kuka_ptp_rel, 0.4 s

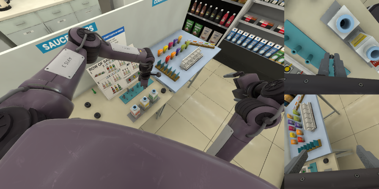R joints 6 -2 9 135 18 -101 23, 494 -290 1191, 64 0 -77, -58 -65 -49, 110. L joints 86 19 -120 70 -59 7 62, 548 139 933, 1 0 -100, -99 -16 -1, 9. Torso joints 887. Base. Camera 120 21 1581, 47 16 -87, 31 -95 0

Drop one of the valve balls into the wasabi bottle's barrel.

R: PTP_REL {A1 0.01, A2 0.08, A3 -0.08, A4 0.02, A5 -0.02, A6 -0.03, A7 0.12}
L: PTP_REL {A1 1.70, A2 -7.54, A3 1.38, A4 -1.03, A5 -2.89, A6 1.74, A7 -4.37}
L: GRIP(6.8)
